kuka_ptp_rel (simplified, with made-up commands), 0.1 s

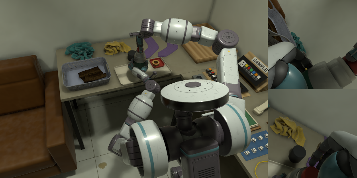R joints 148 27 -99 91 74 -80 74, 860 -22 1035, -1 -1 -100, 99 -15 0, 47, tips 23 23 153, 30 90 154, 5 91 154. L joints 65 9 -42 110 -47 -70 144, 845 -19 918, 92 -40 0, -40 -92 -2, 78, tips 26 -10 154, 31 -108 155, 6 -108 154. Torso joints 275. Base. Camera -271 370 1890, 65 -20 -73, -28 -96 2

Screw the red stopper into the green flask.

R: PTP_REL {A1 -1.38, A2 1.42, A3 1.67, A4 -0.47, A5 3.01, A6 3.96, A7 -10.90}
R: GRIP(53.3)
R: SET_middle({middle_x -0.1, middle_y 1.1, middle_z 0.0})
L: GRIP(63.4)
